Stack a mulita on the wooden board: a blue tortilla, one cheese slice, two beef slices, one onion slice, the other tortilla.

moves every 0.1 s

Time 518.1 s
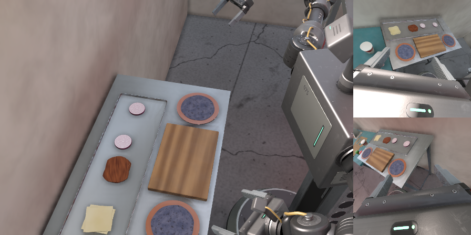C550 R542716566432558455453513587110e645704584 L526698345441560554566497575110e609690277

hold
B500500494
B500500480
R501500501 B500500461
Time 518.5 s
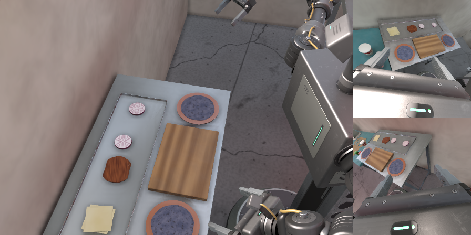C550 R544716567431558457455513588110e647704584 L525698347442560555567497574110e606690277

L499500502 B500500445
B500500436
R501500501 B500500437
B500500448
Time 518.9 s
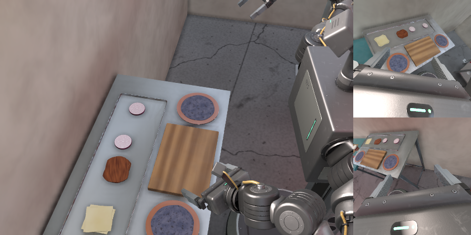C550 R570716582424558470472513595110e672704579 L510698369453560565580497560110e580690284

B500500464
R499499498 B500500483
L500500498
R498500499 L500500498
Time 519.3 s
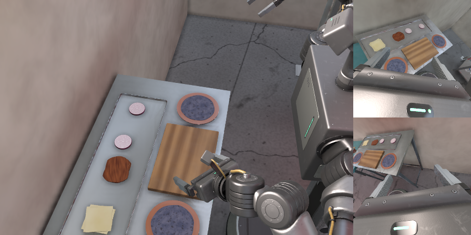C550 R577716584423558474476513596110e681704576 L507698375456560567582497557110e570690287

hold
hold
hold
hold
R498500499
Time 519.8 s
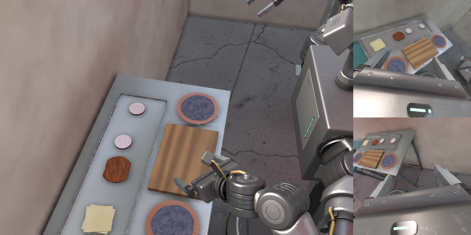C550 R577716584423558473476513596110e681704576 L507698374456560567582497557110e570690287

R495502498499500499500
R490505496498499498500
R484508493496499497500
R477510490495499496500e478503515
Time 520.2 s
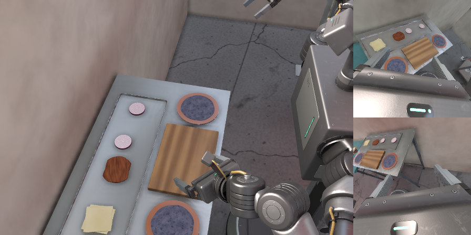C550 R572718582425559471476517596110e678704579 L507698374456560567582497557110e570690287

R472512486495499495500e472504517
R468513483495499494500e466505520
R464516478494498493500e462501520
R461517474494498492500e456501522
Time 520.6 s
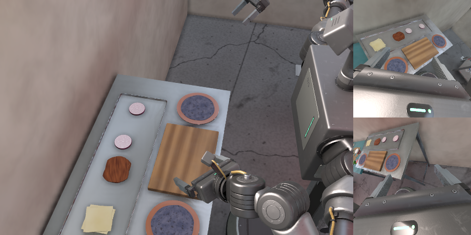C550 R559724575431563464476526593110e666705586 L507698374456560567582497557110e570690287

R458518469494498491500e450499520
R457518464495499490500e445498520
R457519459496499489500e440494518
R459519455497499489500e436494514
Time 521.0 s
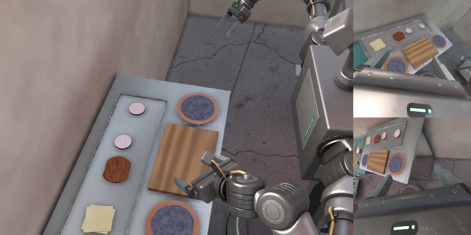C550 R544730563440568459478535591110e645704595 L507698374456560567582497557110e570690287

R460518452499499489500
R463519449500499489500
R467519447502499488500
R471518446503500489500e428481494
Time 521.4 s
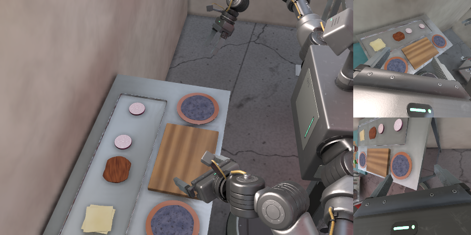C550 R528739541453578458483538591110e617700597 L507698374456560567582497557110e570690287

R475518446505501491500e429478488
R479517448507502492500e431474482
R484517450508501493500e433476477
R487517453509502494500e435473471
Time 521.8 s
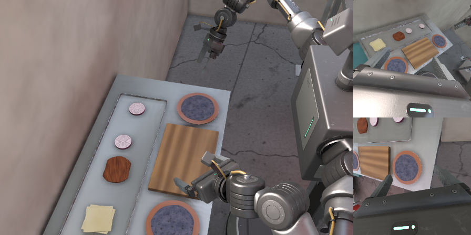C550 R520746521462586467489531594110e590690591 L507698374456560567582497557110e570690287

R489516456509502496500e440472466
R492515460509503498500e446473463
R495513465509502499500e452474460
R497512470509502500500e458474459
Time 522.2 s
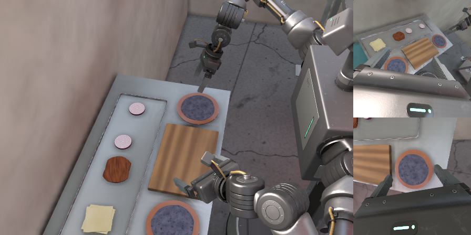C550 R517751507464590478493521597110e567680577 L507698374456560567582497557110e570690287

R498511474509502501500e463475459
R499510477508502503500e467479457
R499508480508502503500e472479461
R499507484507502503500e477482462
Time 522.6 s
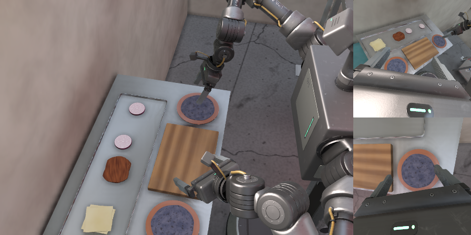C550 R516755498461591489495510599110e554671561 L507698374456560567582497557110e570690287

R500506487506502503500e481484465
R500505490505501503500e486487471
R500503492504500503500e489489475
R500502494503500502500e492492481
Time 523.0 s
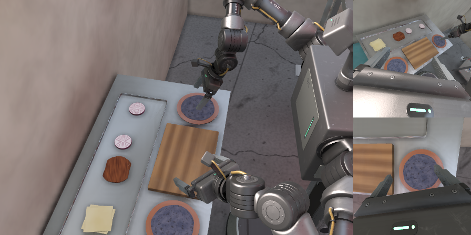C550 R515757493457590497496502600110e548666549 L507698374456560567582497557110e570690287

R500501496502501502500e494494485
R500501498e497497491
hold
hold
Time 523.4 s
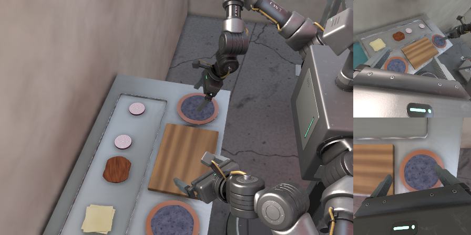C550 R515757492456590499497500600110e546664545 L507698374456560567582497557110e570690287

hold
R500511500500499500460
R500521500500499500460
R500529501500500500460
R500529501500500501460
